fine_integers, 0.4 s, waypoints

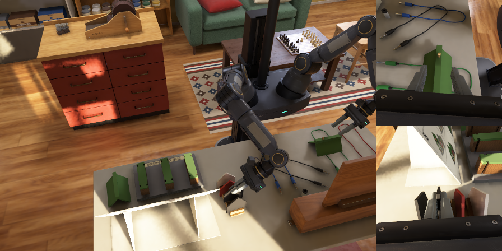R 623 -387 100, 4 -79 -61, -100 -5 0, 5. L 435 185 115, -1 -72 -69, -100 1 0, 46. Base. Camera 1259 -672 1148, -70 13 -70, 22 98 -4
62345,-38698,9975,17255,-16362,8487,512,43540,18497,11496,17414,-17475,7381,4575,0,0,0

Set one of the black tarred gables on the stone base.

62017,-39578,15103,17250,-16376,8494,0,43536,18510,11496,17415,-17474,7383,4575,1,3,1
